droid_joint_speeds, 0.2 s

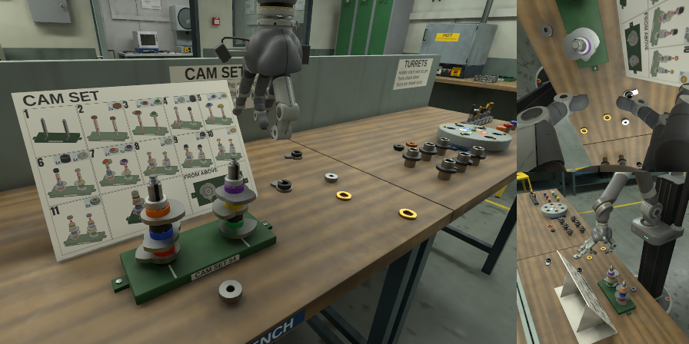R joints 7 22 27 101 -31 70 30, 571 140 202, 1 0 -100, 91 -41 1, 44, tips 0 -35 158, 30 125 157, 0 32 160, -30 120 161. Torso joints 768. Camera 206 516 362, 65 -63 -43, -68 -73 3

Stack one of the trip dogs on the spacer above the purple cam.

[0.37, 0.08, -0.13, 0.03, 0.05, -0.14, -0.60, 0.71, 0.000, 0.000, 0.000, 0.000, 0.000, 0.000, 0.000, 0.000, 0.000, 0.000, -0.007, 0.006, 0.000]
